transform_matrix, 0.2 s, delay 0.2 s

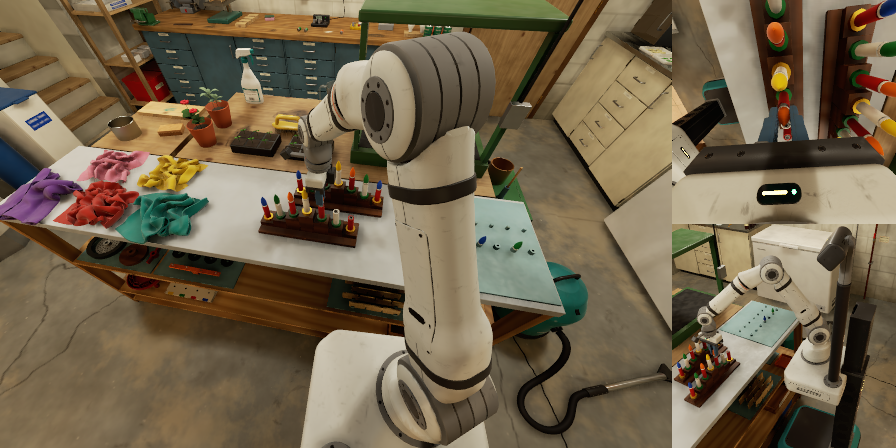R 513 265 167, 0 0 -100, 100 -7 0, 16. Base. Camera -1 159 707, 62 7 -79, 11 -99 0
matrix: 0.073 0.997 -0.001 0.513 0.997 -0.073 0.003 0.265 0.003 -0.001 -1.000 0.167; gripper: 0.016
base: 0.000 0.000 0.000

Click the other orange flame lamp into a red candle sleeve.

matrix: 0.073 0.997 0.002 0.513 0.997 -0.073 0.004 0.265 0.004 0.002 -1.000 0.152; gripper: 0.000
